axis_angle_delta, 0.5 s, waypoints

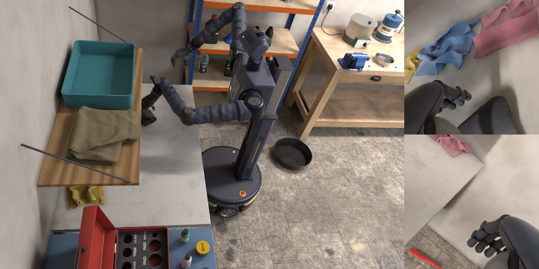R 395 -441 895, 9 1 -100, 99 10 9, 55, tips 15 12 124, 21 82 125, 4 82 125, -13 82 122, -27 84 109. L 618 -17 854, 0 0 -100, -89 -46 0, 96, tips 15 12 123, 21 -106 124, 4 -106 126, -12 -107 122, -28 -103 103. Base. Camera 598 1382 2204, -17 -66 -73, -99 10 13

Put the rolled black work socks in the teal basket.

right thumb: 0.0 0.0 0.0; index: 0.0 0.0 0.0; middle: 0.0 0.1 0.0; ring: 0.0 0.0 0.0; little: 0.0 -0.1 0.0
left position: 0.0 0.0 -3.9; thumb: 0.0 0.0 0.0; index: 0.0 0.0 0.0; middle: 0.0 0.0 0.0; ring: 0.0 0.1 -0.1; little: 0.0 -0.1 -0.1
